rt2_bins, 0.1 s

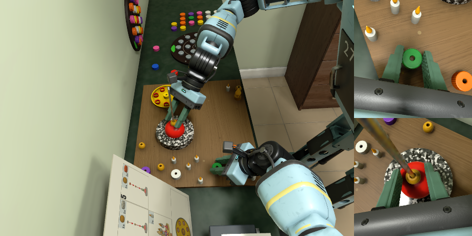R 576 -30 906, 48 48 -73, 71 -71 0, 35. L 443 108 850, 59 -34 -73, -50 -87 0, 29. Base. Camera 498 485 1535, 8 -64 -77, -100 -3 -8

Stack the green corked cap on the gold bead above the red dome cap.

0 128 128 128 128 128 128 168 128 128 128 128 128 128 255 128 128 128
